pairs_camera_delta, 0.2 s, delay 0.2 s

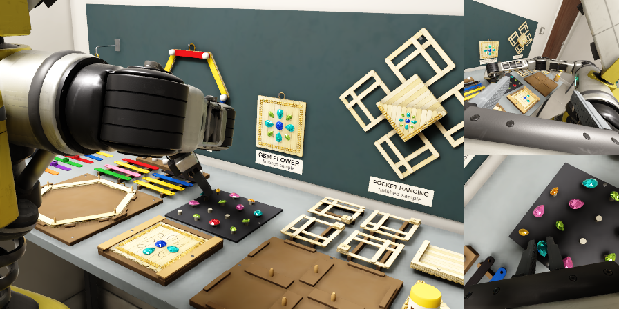R -64 87 1153, 50 78 38, 21 32 -92, 19. L -477 -224 805, 97 25 1, -4 20 -98, 110. Base. Camera 1288, 2 -95 -32

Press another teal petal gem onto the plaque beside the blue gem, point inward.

R: position x=-13 y=-4 z=-29 rotation rx=+0.4 ry=-15.0 rz=-4.9 grip=-6 | L: position x=+0 y=+0 z=+0 | base forward=+0 left=+0 turn_left=+0.0
